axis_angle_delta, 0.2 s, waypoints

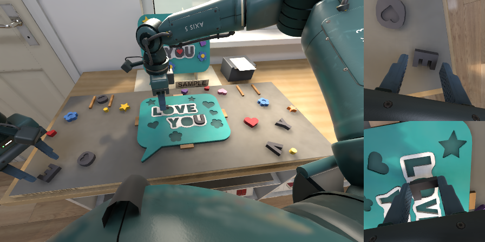R 493 -64 60, 0 -1 -100, 100 -9 0, 39. L 345 257 62, -1 -1 -100, -81 59 0, 48. Base. Head -16 48. Camera 105 -21 389, 64 -19 -74, -28 -96 0

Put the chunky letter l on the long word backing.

right position: -0.1 2.4 -0.7; rotation: 0.14 -0.04 -0.99 3.5; gripper: 3.3
left position: 0.0 0.4 -0.1; rotation: 0.28 0.06 0.96 1.7
base: 0.0 0.0 0.0
